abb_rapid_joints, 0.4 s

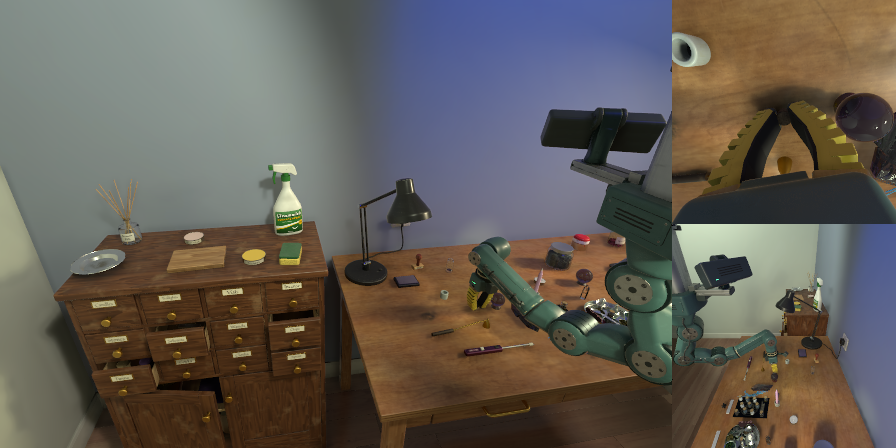R joints -22 -26 82 56 -1 -106 14, 382 85 16, 10 1 -100, 14 -99 0, 12. Torso joints 244. Base. Camera -479 717 778, 89 -15 -43, -17 -99 0
MoveAbsJ [-22.3,-25.8,81.7,55.6,-1.4,-106.0,13.9], vmax, fine, tool0;
g_MoveTo 11.7;
Set_torso [243.7];
Set_base [0.0,0.0,0.0];

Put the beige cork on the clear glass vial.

MoveAbsJ [-18.6,-4.2,77.9,42.4,-1.1,-110.2,10.8], vmax, fine, tool0;
g_MoveTo 9.4;
